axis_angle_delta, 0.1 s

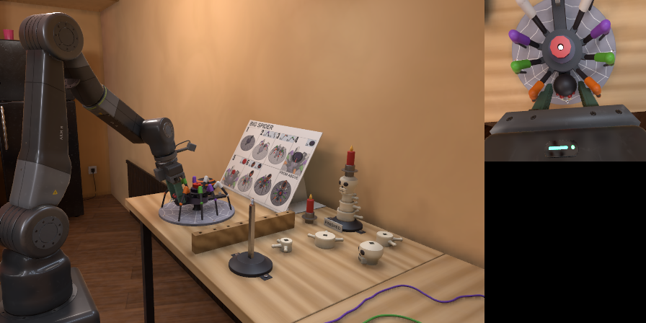R 471 116 60, 25 -1 -97, -1 -100 0, 50. Base. Camera 20 -908 427, 55 81 -22, 83 -56 2

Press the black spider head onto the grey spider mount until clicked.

position: 0.0 0.0 0.0; rotation: 0.62 0.79 -0.03 0.1; gripper: 5.8
base: 0.0 0.0 0.0
